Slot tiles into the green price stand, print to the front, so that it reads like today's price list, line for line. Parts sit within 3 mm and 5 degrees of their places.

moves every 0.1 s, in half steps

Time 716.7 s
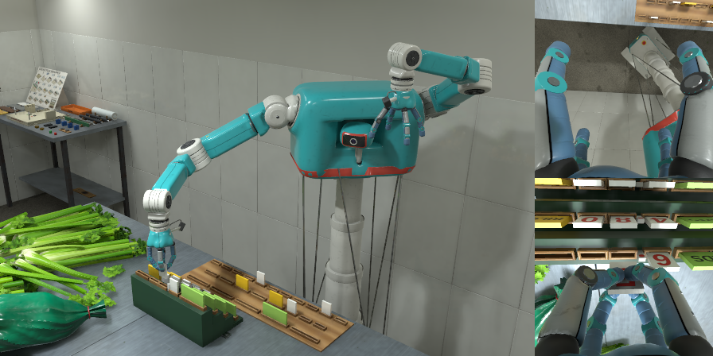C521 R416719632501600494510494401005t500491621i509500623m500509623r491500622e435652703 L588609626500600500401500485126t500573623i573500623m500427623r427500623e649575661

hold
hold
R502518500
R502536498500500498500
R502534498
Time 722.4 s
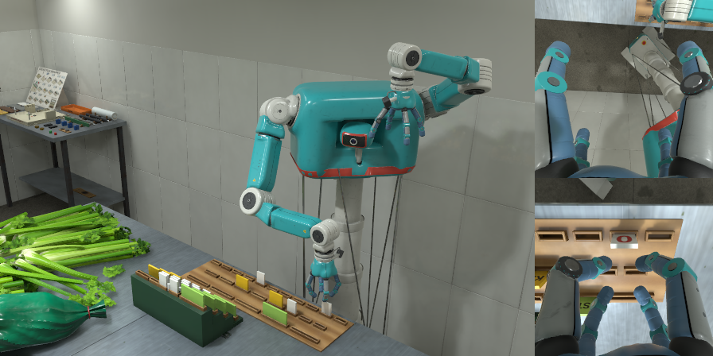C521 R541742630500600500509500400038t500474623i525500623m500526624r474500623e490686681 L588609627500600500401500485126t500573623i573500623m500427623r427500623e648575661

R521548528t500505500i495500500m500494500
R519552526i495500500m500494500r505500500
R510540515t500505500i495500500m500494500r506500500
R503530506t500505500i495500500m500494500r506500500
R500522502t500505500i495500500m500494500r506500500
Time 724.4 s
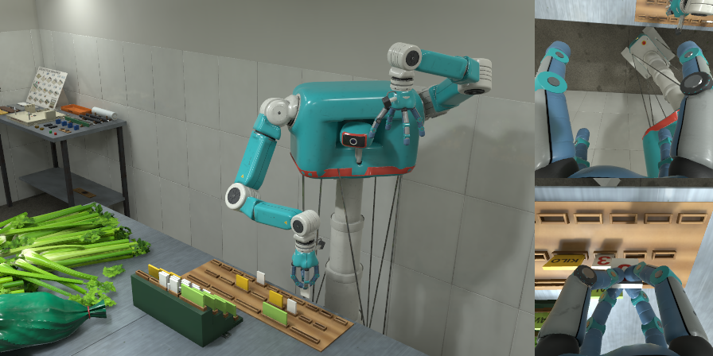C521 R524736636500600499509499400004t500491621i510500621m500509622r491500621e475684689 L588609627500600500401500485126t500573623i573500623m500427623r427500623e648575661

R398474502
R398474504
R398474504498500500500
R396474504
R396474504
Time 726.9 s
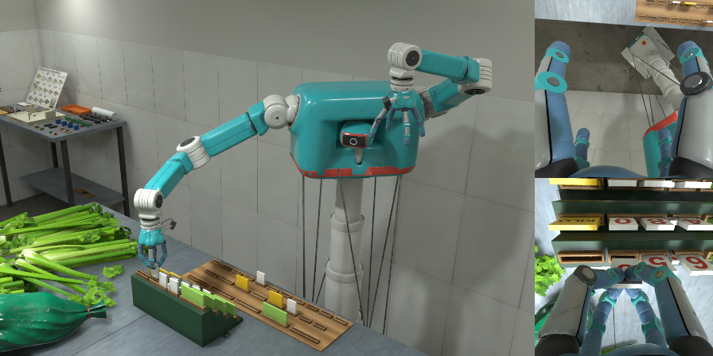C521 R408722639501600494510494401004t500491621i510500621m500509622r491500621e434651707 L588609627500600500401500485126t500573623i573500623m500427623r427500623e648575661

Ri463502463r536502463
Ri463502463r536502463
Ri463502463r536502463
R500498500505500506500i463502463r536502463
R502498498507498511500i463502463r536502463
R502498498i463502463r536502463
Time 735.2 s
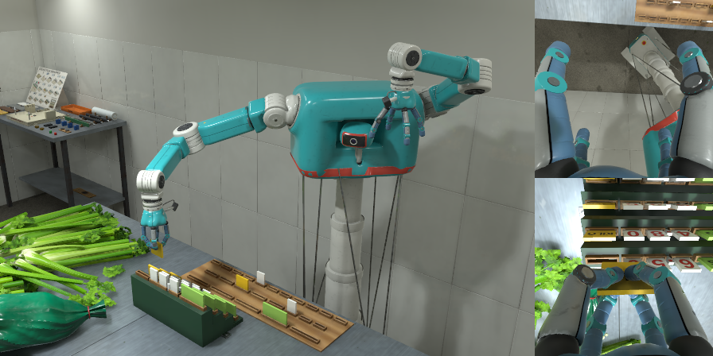C521 R409709648502600495510495401005t500490621i510500622m500509622r492500622e430641718 L588609627500600500401500485126t500573623i573500623m500427623r427500623e649575661

R424528501498500502500
R452554502i462500460r537500464
R478556503
R492542501
R498522502
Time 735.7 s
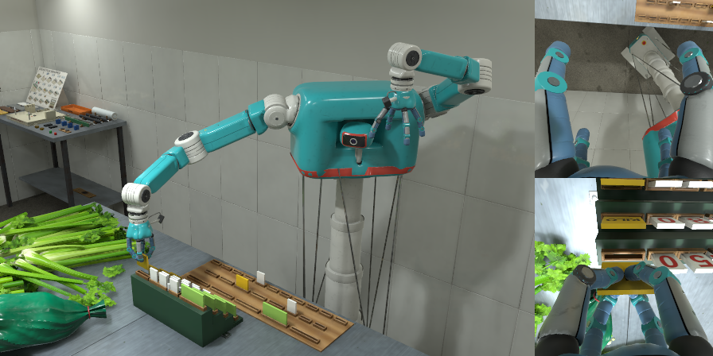C521 R397721648501600495510495401005t500490621i510500622m500509622r492500622e432647711 L588609627500600500401500485126t500573623i573500623m500427623r427500623e649575661

hold
hold
hold
R500508500498498500500
R500518500496498500500
R500520502
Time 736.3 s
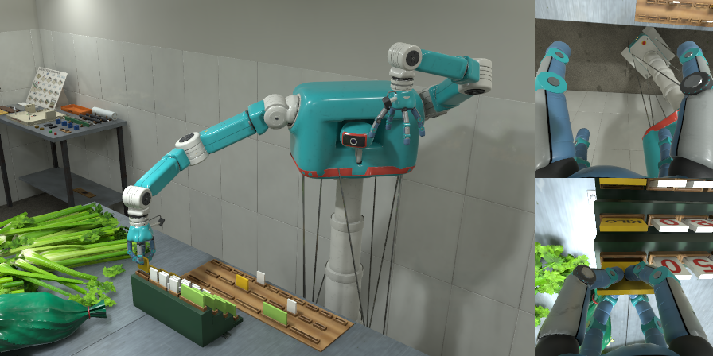C521 R397723648501600494511494401005t500490621i510500622m500509622r492500622e433649710 L588609627500600500401500485126t500573623i573500623m500427623r427500623e648575661

R500516502
R500516500
R500516500
R502512502
hold
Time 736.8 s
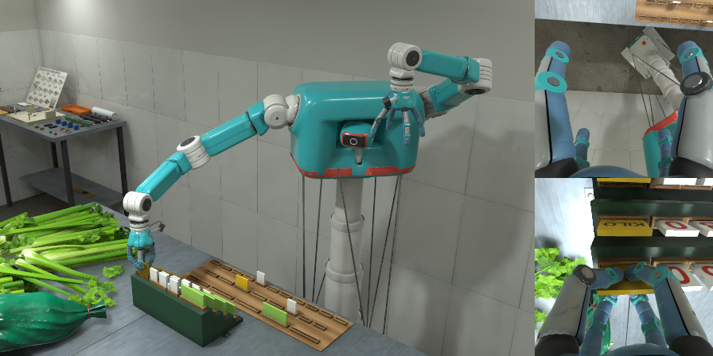C521 R397728648501600493511493401005t500490621i510500622m500509622r492500622e434651709 L588609626500600500401500485126t500573623i573500623m500427623r427500623e648575661

hold
R502498504
Rt500520486i467500471m501468473r530500475
Rt500507496i487500493m500487493r512500494
Rt500499500i501500500m500501500r499500500
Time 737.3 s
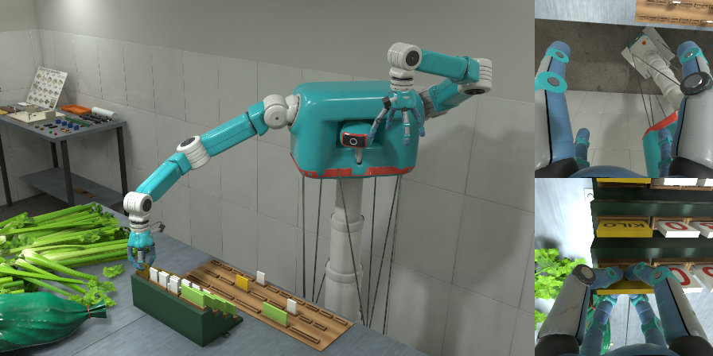C521 R397728648501600493511493401006t500489622i511500622m500509623r491500622e434651709 L588609626500600500401500485126t500573623i573500623m500427623r427500623e648575661

Rt500498500i502500500m500502500r498500500
R500498502i502500500m500502500
Rt500500499r499500499
hold
Rm500500499
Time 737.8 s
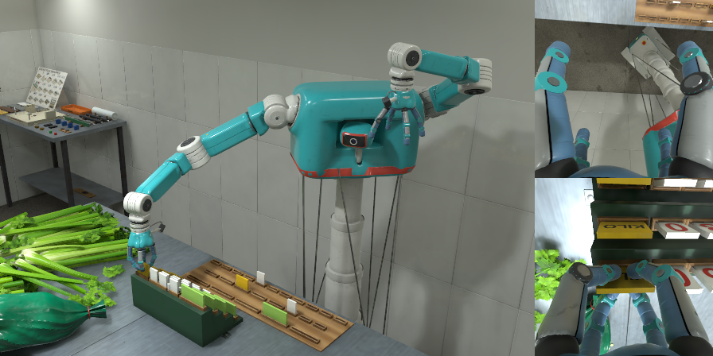C521 R397728648501600493511493401012t500487621i513500623m500512623r489500622e434651709 L588609627500600500401500485126t500573623i573500623m500427623r427500623e648575661

Ri500500499
Rr501500500
hold
R500494500t500496500i505500500m500505500r495500500
R500478502t500484501i515500500m500517500r482500500
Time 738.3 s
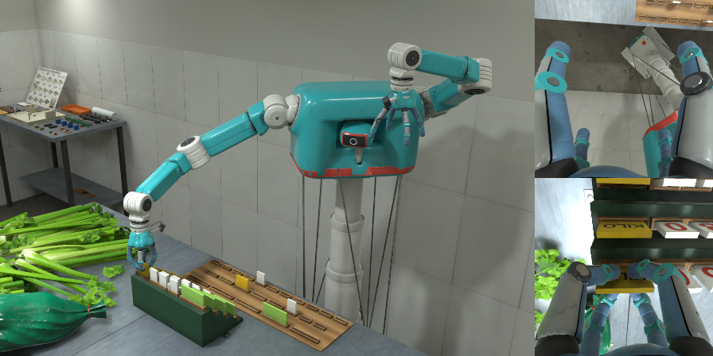C521 R397728648501600493511493401016t500484621i516500622m500514622r486500622e434651709 L588609627500600500401500485126t500573623i573500623m500427623r427500623e648575661

R500458502t500473501i522500501m500526500r472500500
R502436502t500471501i527500501m500529501r471500501
R506420503502500500500t500473501i528500501m500528501r472500501
R525408507504500500500t500475500i529500500m500528500r473500500
R546406511504500500500t500474500i529500500m500528500r472500500
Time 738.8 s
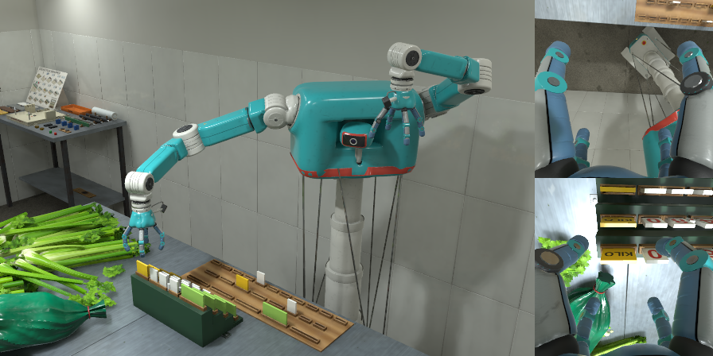C521 R401709649501600495511495401100t500442624i555500624m500555624r445500624e430642715 L588609627500600500401500485126t500573623i573500623m500427623r427500623e648575661

R568416516504500500500t500483500i522500499m500522499r478500499
R585432520i513500499r487500499
R597450521504502500500t500497499
R603464522t500498500
R605470522504500500500
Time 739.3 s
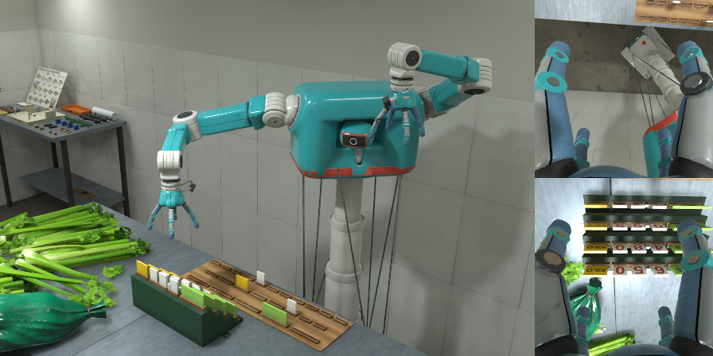C521 R423695653500600497509497400126t500428623i573500623m500573623r427500623e428633726 L588609627500600500401500485126t500573623i573500623m500427623r427500623e648575661

R605472522504500498500
R593474521504502498500
R579480519504502500500
R558484513e497490494
R541488509
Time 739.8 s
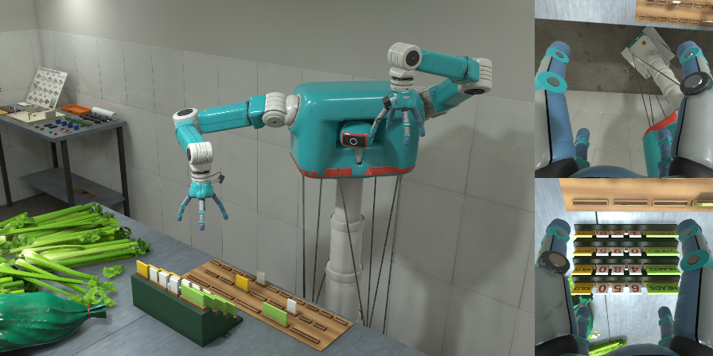C521 R446689658499600500509500400126t500427623i573500623m500573623r427500623e428631728 L588609627500600500401500485126t500573623i573500623m500427623r427500623e648575661

R521492506
hold
R500498500
hold
hold
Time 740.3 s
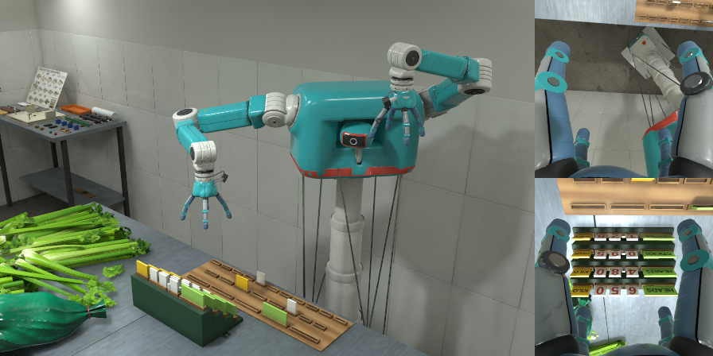C521 R448689658500600500509500400126t500427623i573500623m500573623r427500623e428631728 L588609627500600500401500485126t500573623i573500623m500427623r427500623e648575661

hold
hold
hold
hold
hold
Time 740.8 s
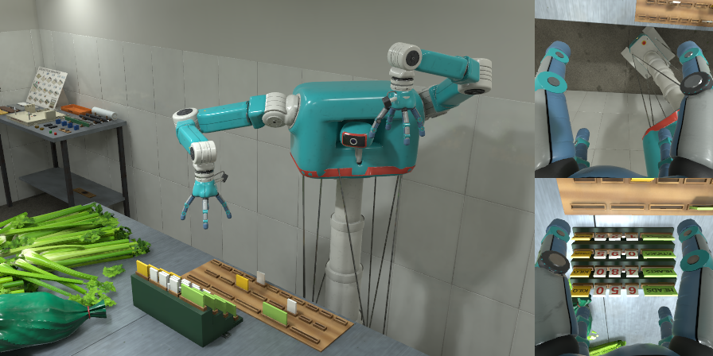C521 R448689658500600500509500400126t500427623i573500623m500573623r427500623e428631728 L588609627500600500401500485126t500573623i573500623m500427623r427500623e649575661

done
